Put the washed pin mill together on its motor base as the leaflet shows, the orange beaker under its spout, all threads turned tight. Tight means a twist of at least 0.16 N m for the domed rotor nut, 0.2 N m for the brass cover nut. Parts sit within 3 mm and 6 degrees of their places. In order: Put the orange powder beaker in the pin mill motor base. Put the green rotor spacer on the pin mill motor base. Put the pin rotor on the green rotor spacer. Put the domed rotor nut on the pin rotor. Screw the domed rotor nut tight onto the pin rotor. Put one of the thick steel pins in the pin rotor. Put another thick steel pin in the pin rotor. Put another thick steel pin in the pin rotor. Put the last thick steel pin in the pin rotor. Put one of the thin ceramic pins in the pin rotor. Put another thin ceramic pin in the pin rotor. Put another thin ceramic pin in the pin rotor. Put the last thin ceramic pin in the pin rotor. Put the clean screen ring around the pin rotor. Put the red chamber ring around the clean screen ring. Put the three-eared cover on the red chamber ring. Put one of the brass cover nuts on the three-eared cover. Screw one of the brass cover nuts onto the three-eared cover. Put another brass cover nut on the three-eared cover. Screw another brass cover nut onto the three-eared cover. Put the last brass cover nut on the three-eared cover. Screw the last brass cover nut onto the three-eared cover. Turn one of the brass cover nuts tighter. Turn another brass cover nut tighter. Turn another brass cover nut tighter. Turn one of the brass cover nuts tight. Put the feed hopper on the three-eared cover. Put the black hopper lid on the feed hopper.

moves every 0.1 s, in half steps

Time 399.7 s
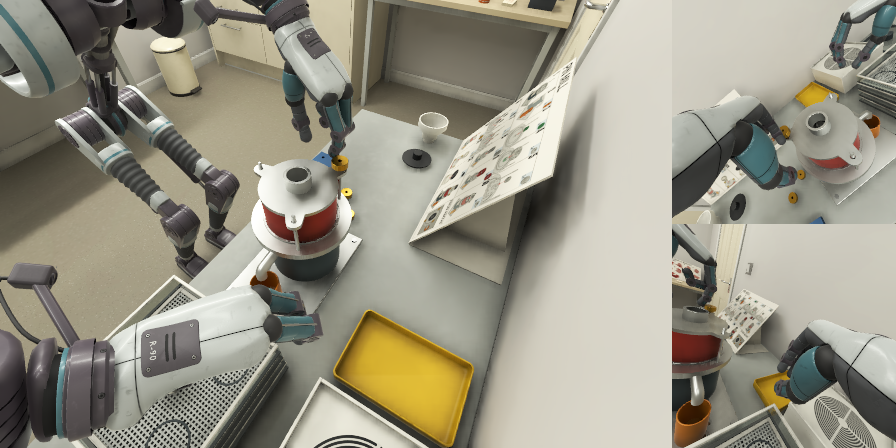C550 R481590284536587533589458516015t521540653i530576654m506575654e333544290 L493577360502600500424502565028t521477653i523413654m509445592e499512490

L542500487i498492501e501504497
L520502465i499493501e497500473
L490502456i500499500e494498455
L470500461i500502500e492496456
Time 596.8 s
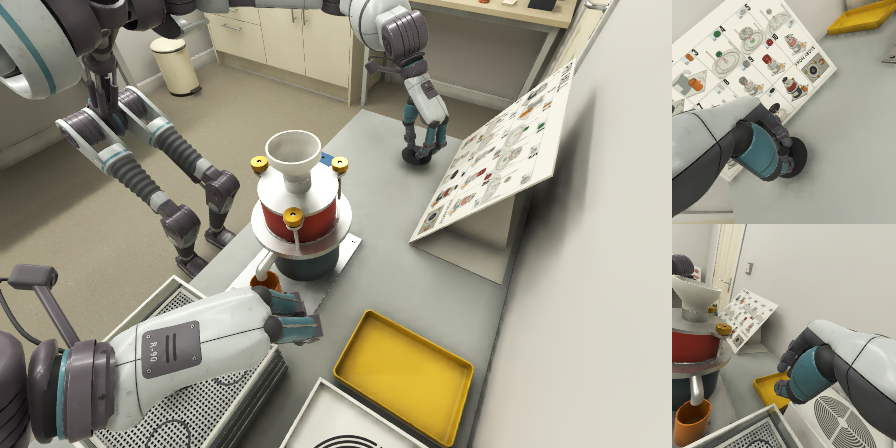C550 R482590284536587533589458516015t521540653i530576654m506575654e333545290 L550621414501600500435501576015t522460653i533424654m509424654e499572544

L450438449e516476465
L445428443e518470455
L444420439e519468448
L445420441e519466446
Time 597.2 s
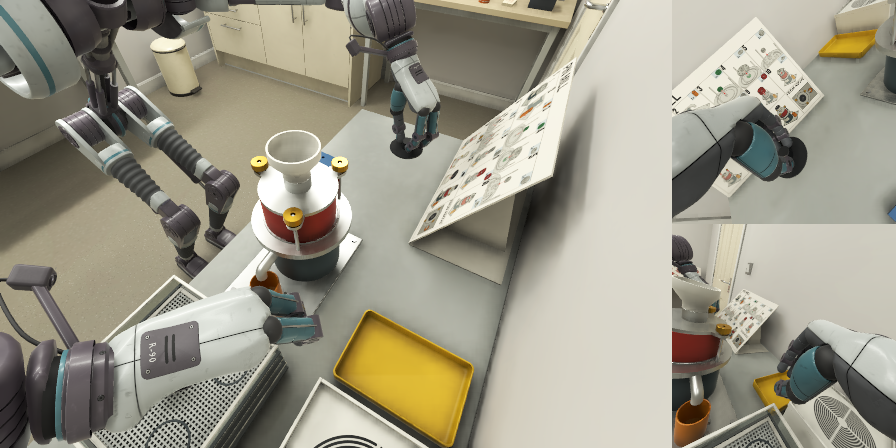C550 R481590283536587533589458516015t521540653i530576654m506575654e333545290 L539606403501600500435501576015t522460653i533424654m509424654e502567536

L445418443
L448416444
L447418442
L447420442e513458438
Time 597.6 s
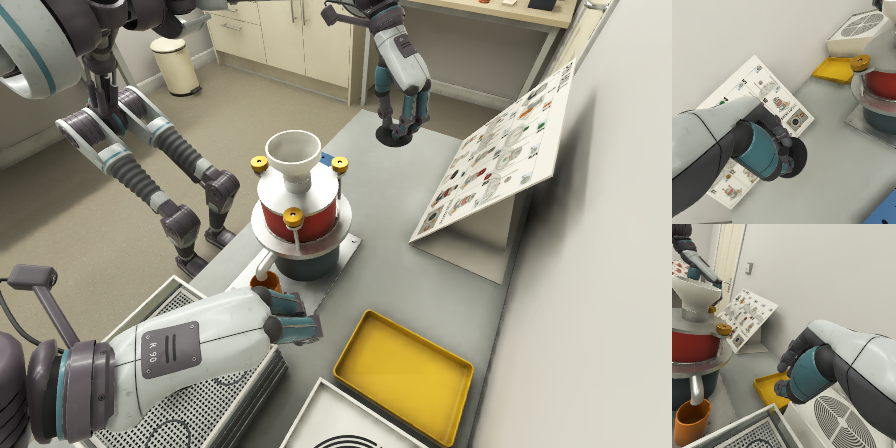C550 R482590283536587533589458516015t521540653i530576654m506575654e333545290 L526587389501600500435501576015t522460653i533424654m509424654e506560524

L447418442e510454437
L448418444e508456436
L447420442e505454430
L446424440e502450428
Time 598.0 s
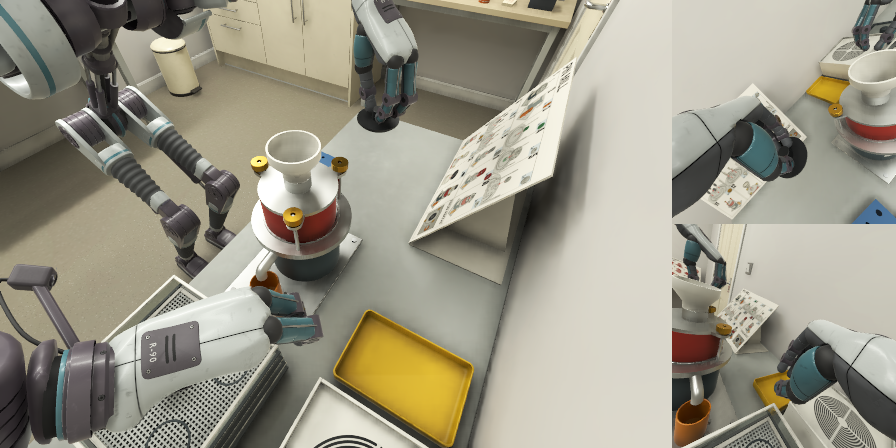C550 R481590283536587533589458516015t521540653i530576654m506575654e333545290 L517572379501600500436501576015t522460653i533424654m509424654e507550510

L443424437500498500500
L442426435
L440432434
L438438431e487452419
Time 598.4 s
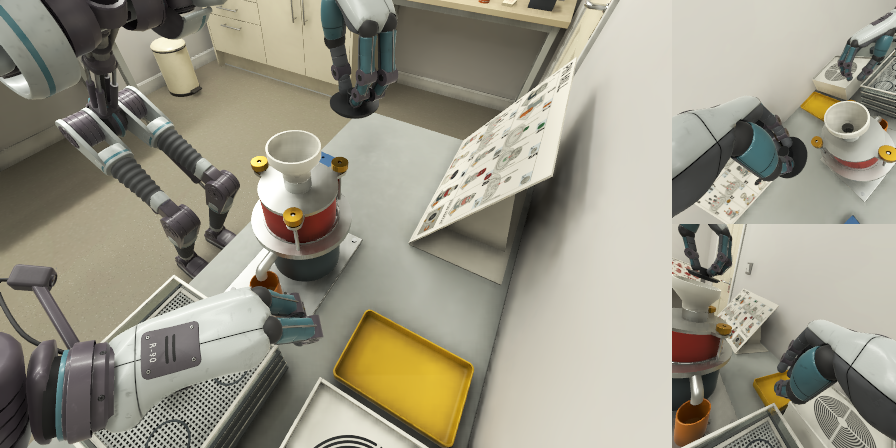C550 R481590283536587533589458516015t521540653i530576654m506575654e333545290 L503555363500600500435500576015t522460653i533424654m509424654e507540493

L434450426e483454414
L430464423e480464411
L430488423e480480417
L437506429e481490424
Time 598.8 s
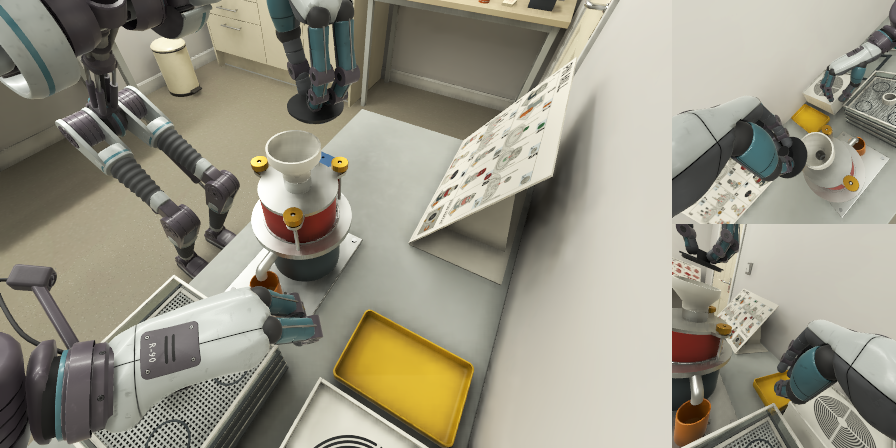C550 R481590283536587533589458516015t521540653i530576654m506575654e333545290 L488550347500600500435500576015t522460653i533424654m509424654e502532475

L452522444e485500445
L468528461
L484530483
L494524496
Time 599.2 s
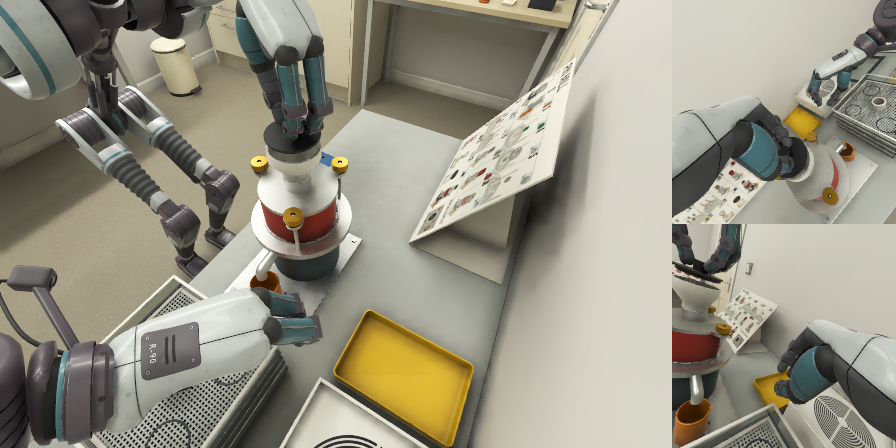C550 R482590283536587533589458516015t521540653i530576654m506575654e333545290 L482555340501600500435500576015t522460653i533424654m509424654e500533466

L498514501
L500504500t499490497
hold
L500500500
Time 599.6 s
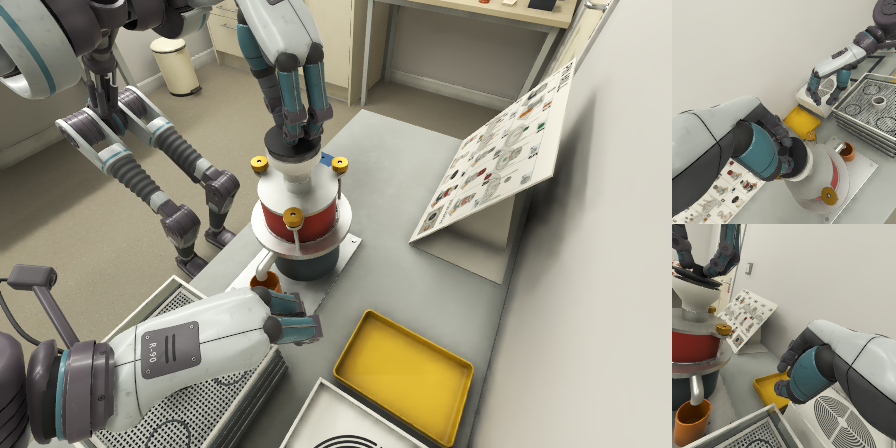C550 R481590283536587533589458516015t521540653i530576654m506575654e333545290 L482556340501600500435501576015t521459653i533424654m509424654e501534466

hold
L500502500498500501500
L499502498
L499504498
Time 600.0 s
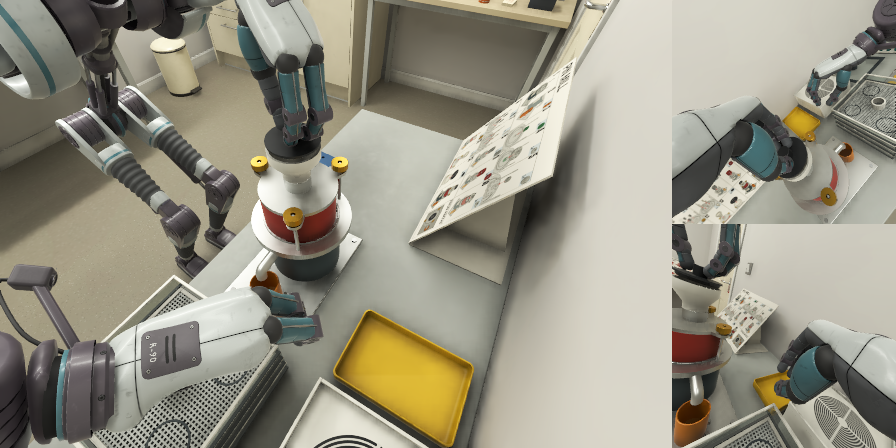C550 R482590283536587533589458516015t521540653i530576654m506575654e333545290 L482557340500600499435501576015t521459653i533424654m509424654e501535466

L500506500
L500508500
L500506500
L500506500
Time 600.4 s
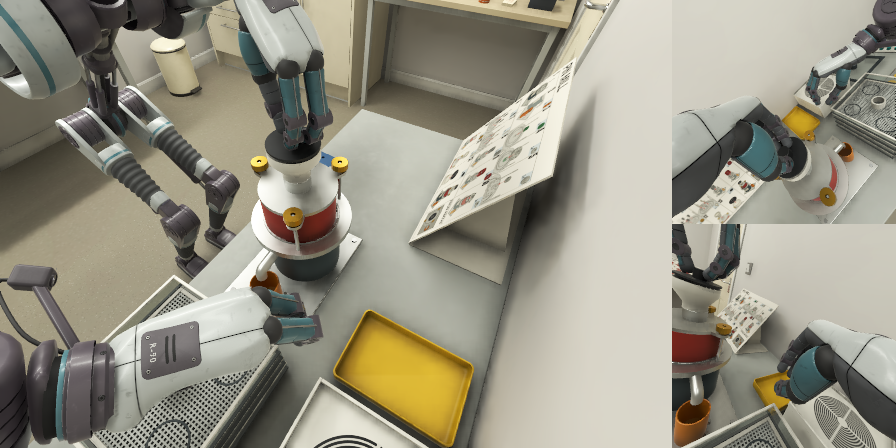C550 R482590283536587533589458516015t521540653i530576654m506575654e333545290 L482558340500600499435501576015t521459653i533424654m509424654e501536466

L500506500
L500508500
L500506500
L500504500
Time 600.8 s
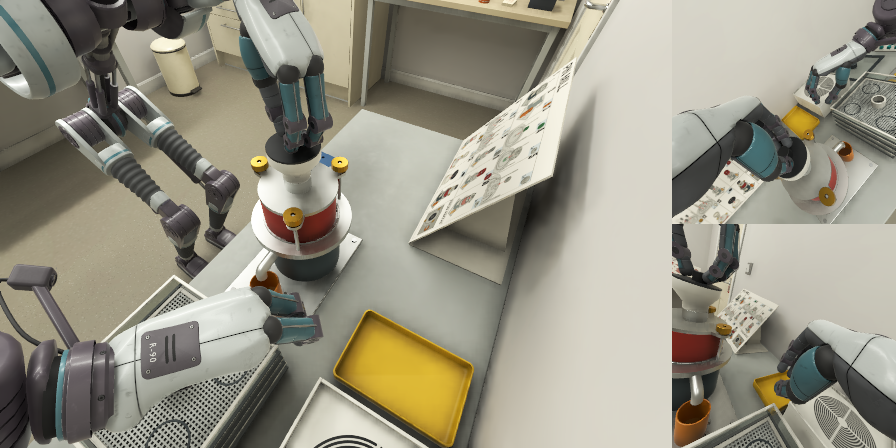C550 R481590283536587533589458516015t521540653i530576654m506575654e333545290 L482559340500600499435501576015t521459653i533424654m509424654e501537466

L500504500
hold
hold
L500500500
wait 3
L500502500500502500500t501494499i500503499m500503499
L502504499500504500500t500499500i500501500m500501500
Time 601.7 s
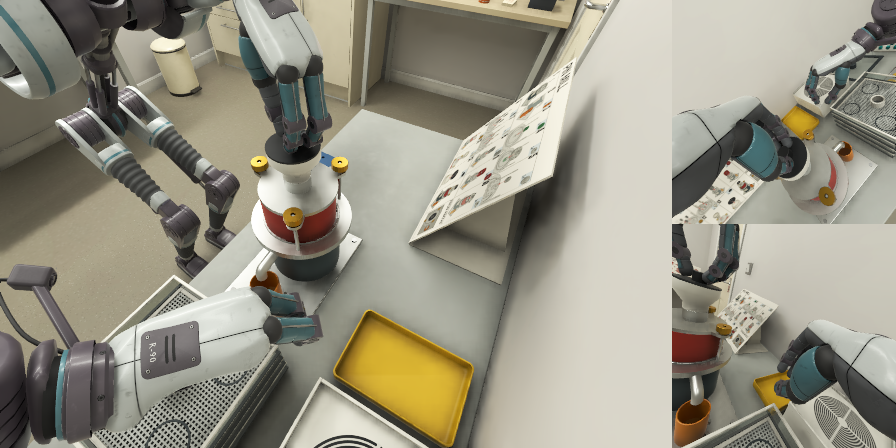C550 R481590283536587533589458516015t521540653i530576654m506575654e333545290 L482559340500600499435501576015t521460653i533424654m509424654e501537466

Lt500501500i500499500m500499500
L500504500500498500500
L500504500500498500500t500501500i500498500m500499500
L500502500500502500500m500499500
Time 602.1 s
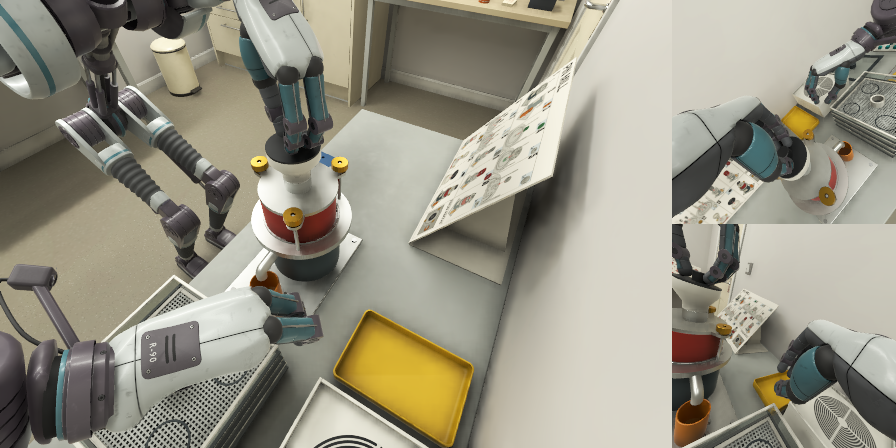C550 R481590283536587533589458516015t521540653i530576654m506575654e333545290 L482560340501600499436501577018t521461653i533423654m509422654e501537467

L500502500500504500500t500504500i500496500m500496500
Lt500509500i500493500m500491500
Lt501510500m500493500
Lt501509500i500495500m500497500
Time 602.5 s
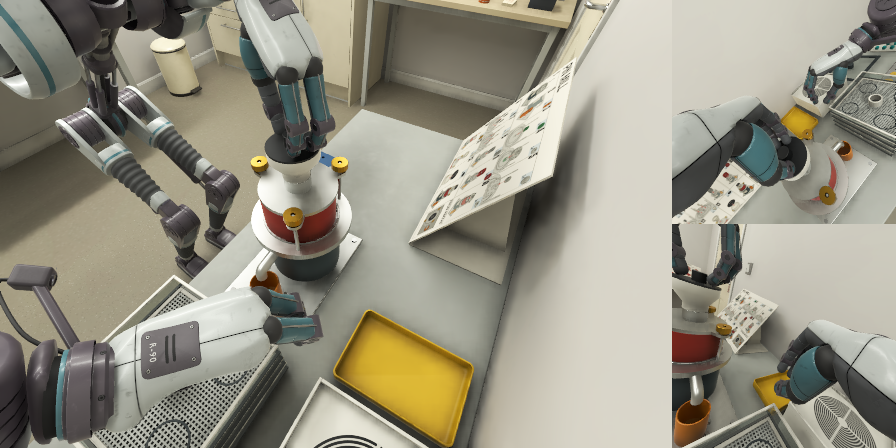C550 R481590283536587533589458516015t521540653i530576654m506575654e333545290 L482560340500600499437501578031t521468653i533417654m509415654e501537467

Lt501506500
hold
Lt500501500
Lt500494500i500502500m500502500
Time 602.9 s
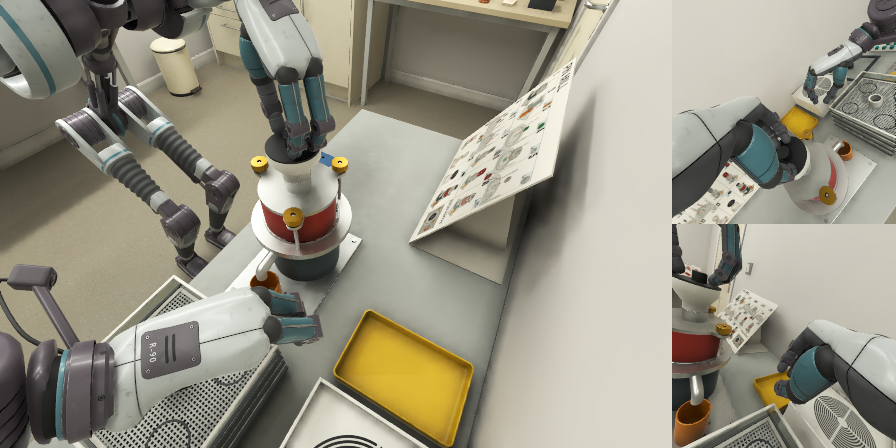C550 R481590283536587533589458516015t521540653i530576654m506575654e333545290 L482560340500600499437501578037t522472653i533414654m509415654e501537467

Lt500489499i500504500m500504499
Lt501487498i500505499m500505498
Lt500502501i500499501m500498501
R497498499t500498500i500502500m500502500 L502498499m500496501
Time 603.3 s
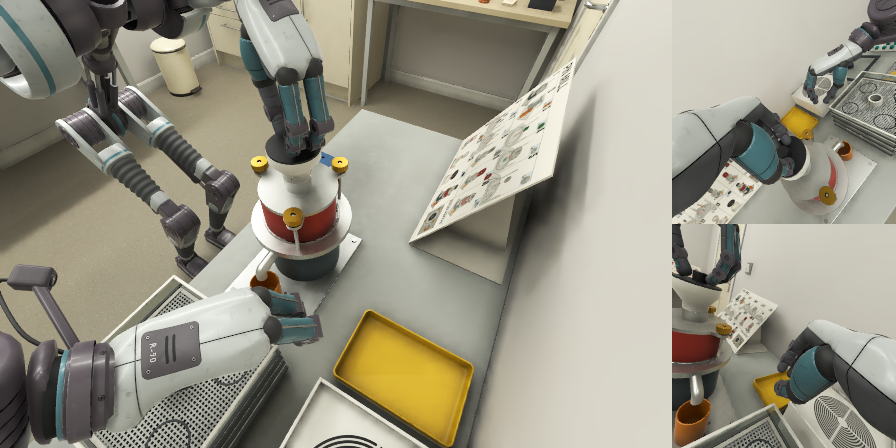C550 R481590283536587533589458516015t521540653i530576654m506575654e333545290 L482560340500600499437501578027t522464652i533417655m509417654e501538467

R488492498t500495500i500505500m500506500e488506498 L500486500t499508502i500496501
R477486497t500491500i500508500m500509500e476512499 L501474502t499505501e499498498
R461476495t500490500i500510500m500510500e461510501 L501456513t500505500i500496499m500496500e497476508
R449466491t500489500i500511501m500511501 L501448528500498500500t500507499i500493499m500493500e500466522
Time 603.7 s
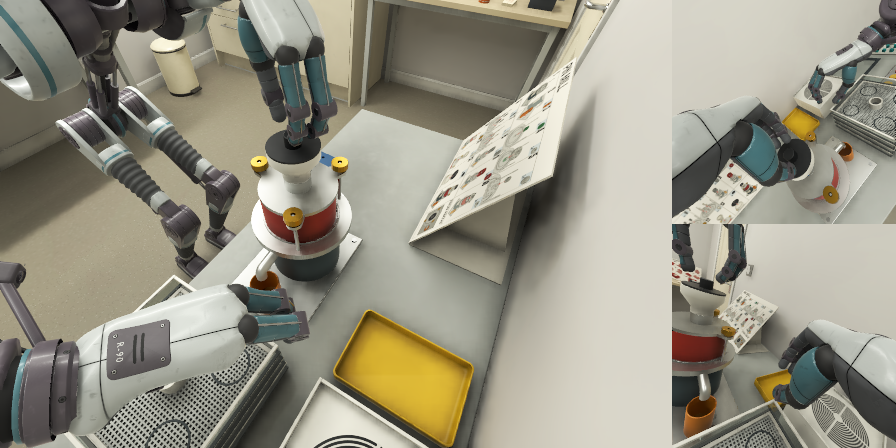C550 R476586282536587533589458516035t521530653i530586654m506586654e328546290 L483553342500600499437501577039t521472653i533413654m509412654e501536467

R447464492t500489500i500511501m500511501e470492502 L505450559499494498500t500509500i500490500m500490500e506470545
R453472496t500489500i500511500m500511500e458500505 L508470586500490500500t500510500i500489500m500489500e514484568
R466480497500500500500t500489500i500511500m500511500 L513490603501490502500t500511500i500489500m500489500
R479480496t500489500i500511500m500510500 L514502605501490502500t500511500i500489500m500489500
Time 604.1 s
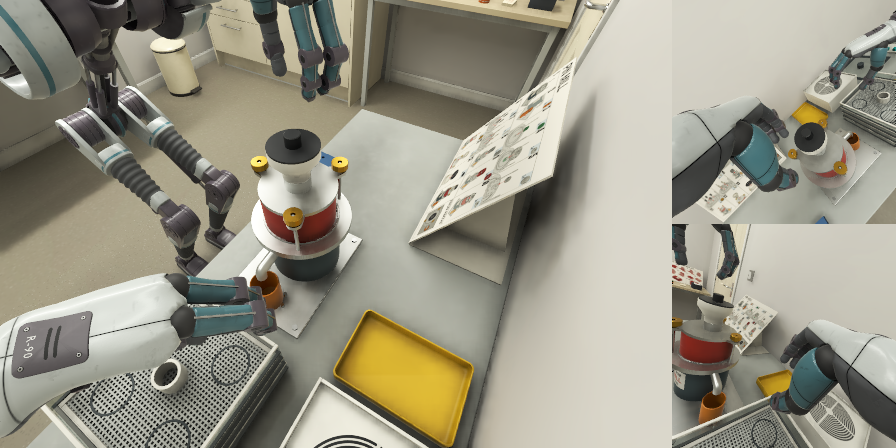C550 R467580281536587532589457516063t521517653i530600655m506600655e319546291 L484548360501600498432502573065t521485653i533399654m509399654e503532480

R488492498t500488500i500511500m500510500 L513516607503488501500t500511500i500489500m500490500
R495498498t500488500i500510500m500511500 L512516606503488501500t500511500i500490500m500490500e509508594
Rt500489500i500510500m500511500 L513512607503490501500t500511500i500490500m500489500
Rt500489500i500510500m500511500 L512504606503490501500t500511500i500490500m500489500
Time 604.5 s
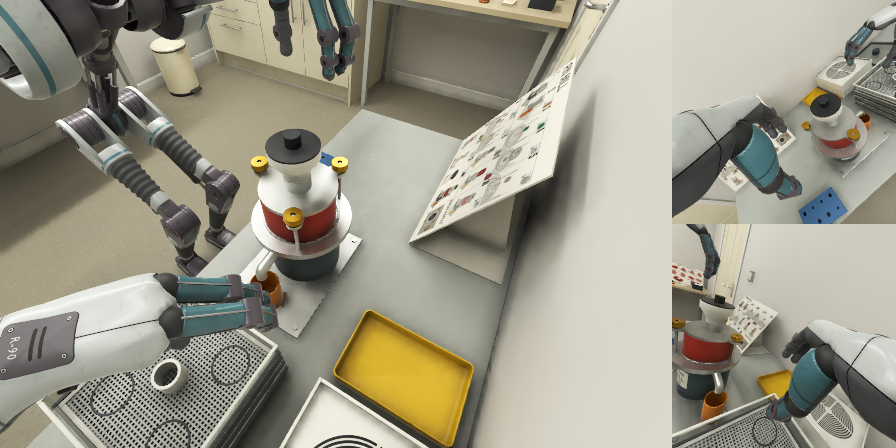C550 R466580281536587533589457516088t521504654i530612655m506613655e317546291 L486550379501600498427502568090t521497653i533387655m509387655e506534500

Rt500489500i500511500m500511500 L510498596503490501500t500511500i500490500m500489500
Rt500489499i500511499m500511499 L509496583503492501500t500511499i500489500m500490500
Rt501490498i500510498m500510499 L507494562t501509498i500494500m500490500e494500557
Rm500507500 L504494544503498501500i500495499e494494542
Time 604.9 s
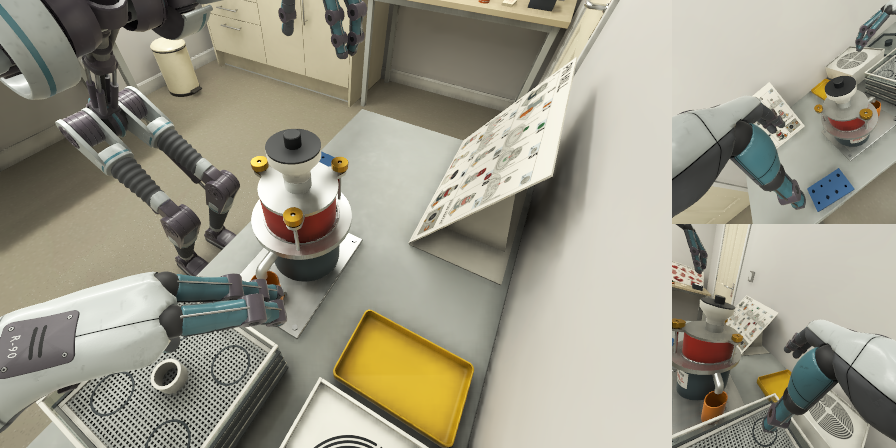C550 R466580281536587533589457516117t521490653i530627654m506627654e317546291 L488550397501600499423501564118t521511653i534373654m509373655e505536516

L501496523
Ri500501500
Lt500501500
hold
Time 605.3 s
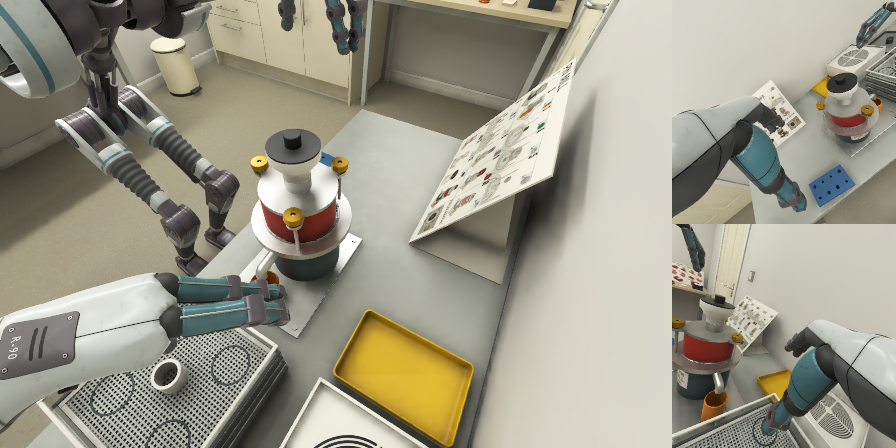C550 R466580281536587533589457516119t522486652i530630653m506630655e317545291 L489549400500600500423501564119t522514652i534371654m509370655e505536519

hold
hold
R500498500
R500498500
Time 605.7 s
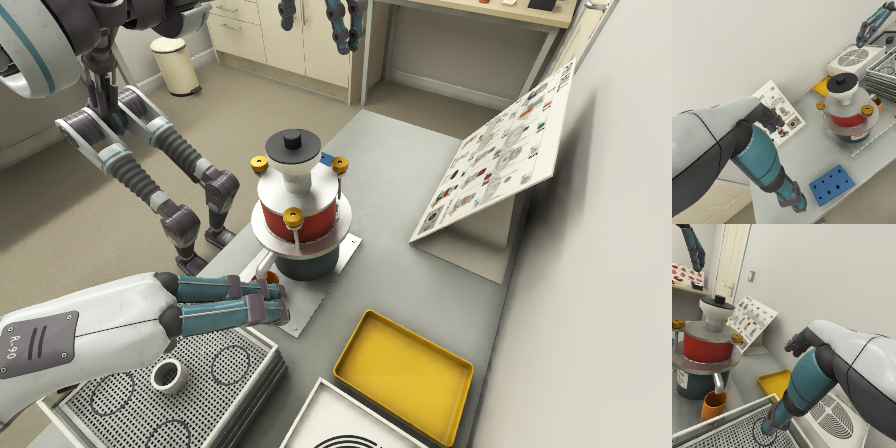C550 R466579281536587533589457516119t522486652i530630653m506630655e317545291 L488549400500600500423501564119t522514652i534371654m509370655e505535519

hold
hold
hold
hold
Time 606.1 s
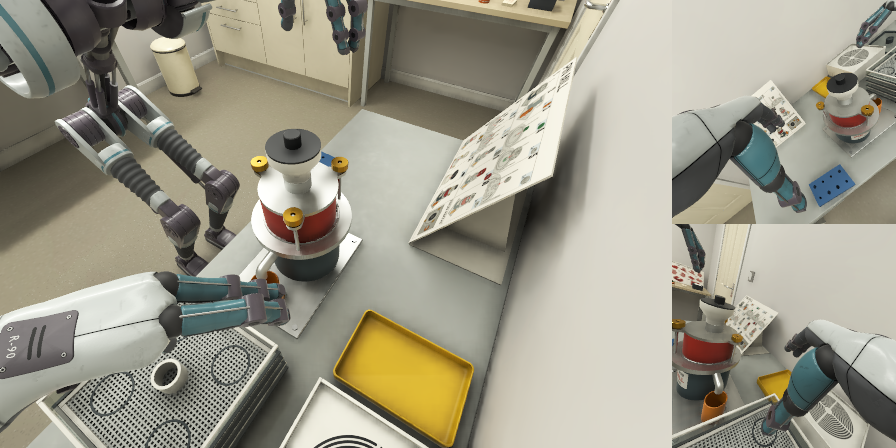C550 R466579281536587533589457516119t522486652i530630653m506630655e317545291 L489549400500600500423500564119t522514652i534371654m509370655e505535519

hold
hold
hold
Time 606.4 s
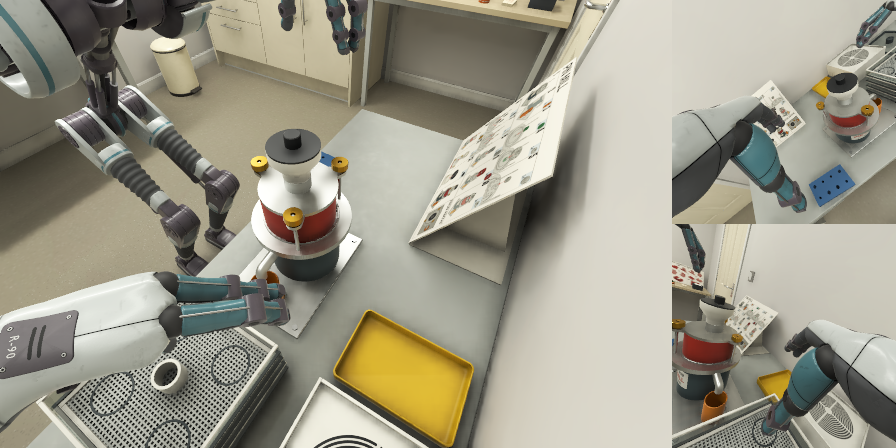C550 R466579281536587533589457516119t522486652i530630653m506630655e317545291 L489549400500600500423501564119t522514652i534371654m509370655e505535519

hold
hold
hold
hold
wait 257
done
